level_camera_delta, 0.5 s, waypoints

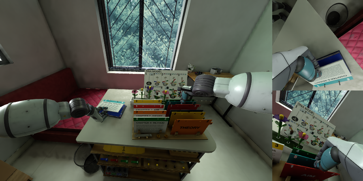R 334 414 511, 3 99 10, 28 -11 95, 0, tips 21 48 154, 25 68 155, 8 54 93. L -235 513 529, 32 28 90, -21 -91 36, 0, tips 24 -47 153, 28 -68 156, 9 -56 78. Base. Head 0 32. Camera 571, 0 53 85, 100 0 0

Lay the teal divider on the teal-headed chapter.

R500500500t501513495i502487496m500500494 L500500501500500500504t498506500i498493499m500502508 E500501
